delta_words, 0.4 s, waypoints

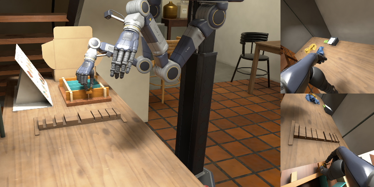R -270 479 1411, 0 100 -1, -31 -1 -95, 8, tips 27 31 123, 15 65 126, 7 44 75, -10 40 66, -21 39 59. L -72 256 962, -15 99 4, 17 -2 99, 96, tips 15 12 123, 21 -106 124, 4 -106 125, -13 -107 122, -28 -104 102. Base. Camera 1328, 1 34 94, 100 -3 0

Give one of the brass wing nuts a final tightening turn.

R right 1 down 1 tipaway 0 open 10t490491501i500508500m500500500r500500499l500500500 L right 0 B501500500
